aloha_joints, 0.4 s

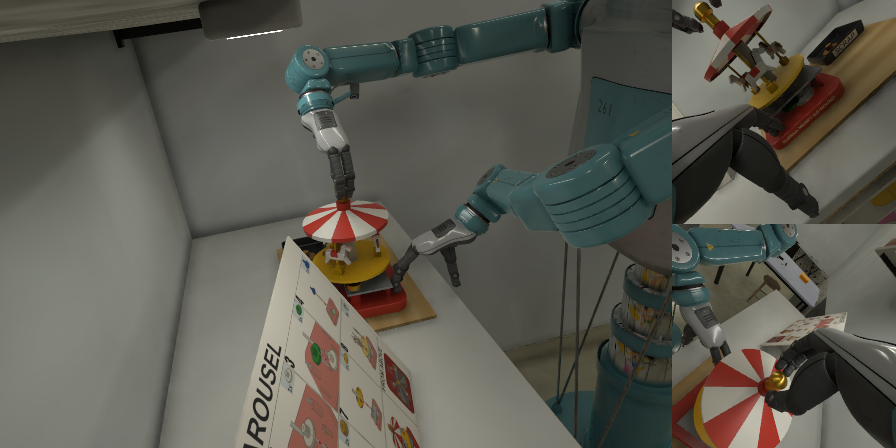R joints 89 14 -75 43 111 -81 -70, 584 -80 1041, -1 1 -100, -11 99 1, 31, tips 15 23 124, 23 70 125, 6 70 125. L joints 70 3 -109 93 17 -86 110, 447 -39 836, 16 1 -99, -98 -6 -16, 96, tips 15 12 123, 24 -106 124, 7 -106 125. Torso joints 347. Base. Camera 624 678 1338, -3 -90 -44, -99 9 -13
[1.220, 0.055, -1.903, 1.616, 0.294, -1.507, 1.926, 1.00, 0.015, 0.012, 0.123, 0.024, -0.106, 0.124, 0.007, -0.106, 0.125, 1.554, 0.249, -1.310, 0.748, 1.945, -1.418, -1.229, 0.33, 0.015, 0.023, 0.124, 0.023, 0.070, 0.125, 0.006, 0.070, 0.125, 0.347, 0.000, 0.000, 0.000]

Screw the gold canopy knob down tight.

[1.218, 0.057, -1.901, 1.612, 0.304, -1.498, 1.922, 1.00, 0.015, 0.012, 0.123, 0.024, -0.106, 0.125, 0.006, -0.102, 0.126, 1.559, 0.239, -1.313, 0.731, 1.941, -1.428, -1.243, 0.30, 0.015, 0.025, 0.124, 0.023, 0.069, 0.125, 0.006, 0.068, 0.125, 0.347, 0.000, 0.000, 0.000]
